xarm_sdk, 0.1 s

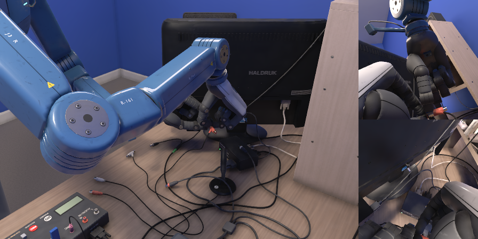R 700 -96 132, -34 10 -94, 93 17 -32, 0, tips 24 52 156, 27 74 157, 10 64 89, -14 62 79, -31 60 72. L 684 -74 141, 85 -9 -51, -52 -14 -84, 0, tips 20 -56 176, 23 -79 177, 9 -64 89, -14 -60 80, -31 -60 72. Camera 480 -973 659, 12 87 -48, 99 -13 0
right.set_servo_cartesian([700.0, -95.6, 131.7, -161.1, -8.4, 97.3])
right.set_gripper_position(0)
right.move_thumb(24.3, 51.7, 155.7)
right.move_index(26.6, 73.9, 156.5)
right.move_middle(9.6, 63.7, 89.3)
right.move_ring(-14.2, 61.6, 79.0)
right.move_little(-31.5, 59.8, 71.6)
left.set_servo_cartesian([683.8, -73.6, 141.4, -121.5, -9.3, -90.1])
left.set_gripper_position(0)
left.move_thumb(20.4, -55.5, 175.7)
left.move_index(23.0, -78.7, 177.2)
left.move_middle(9.3, -64.1, 89.5)
left.move_ring(-14.0, -60.1, 79.6)
left.move_little(-31.2, -59.6, 72.3)

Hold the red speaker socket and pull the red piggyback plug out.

right.set_servo_cartesian([702.4, -102.6, 132.4, -161.2, -8.4, 97.3])
right.move_thumb(28.5, 74.0, 141.2)
right.move_index(29.7, 56.6, 147.0)
right.move_middle(9.5, 63.7, 89.4)
right.move_ring(-14.3, 61.7, 79.0)
right.move_little(-31.7, 59.8, 71.0)
left.set_servo_cartesian([684.0, -71.3, 140.5, -121.5, -9.2, -90.1])
left.move_thumb(25.4, -87.5, 161.6)
left.move_index(29.8, -49.1, 163.0)
left.move_middle(9.2, -64.1, 89.2)
left.move_ring(-14.2, -60.4, 79.1)
left.move_little(-30.7, -59.5, 72.4)
